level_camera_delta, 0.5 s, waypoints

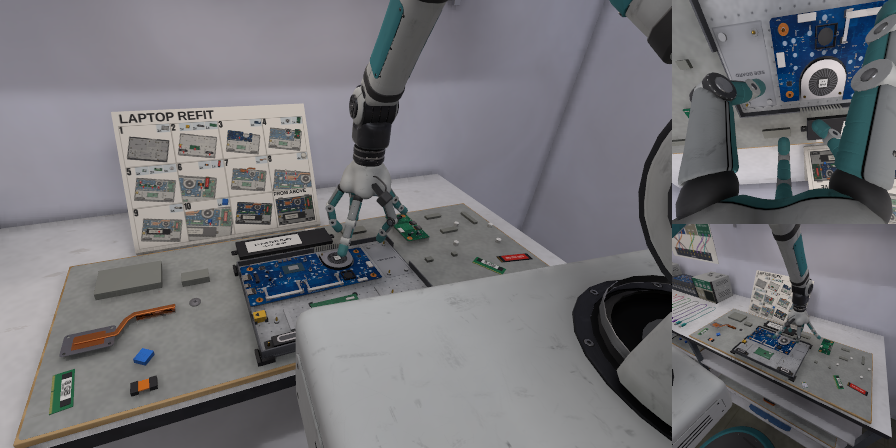R 76 417 674, 0 100 0, -77 0 63, 78, tips 0 -47 147, 112 -37 130, 28 38 147, -28 38 147, -110 -36 132. Base. Camera 501, 3 52 85, 100 -5 0

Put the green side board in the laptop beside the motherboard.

R589502572500403500501t500500500i499501501m500500500r500501500l495498495 B500500500
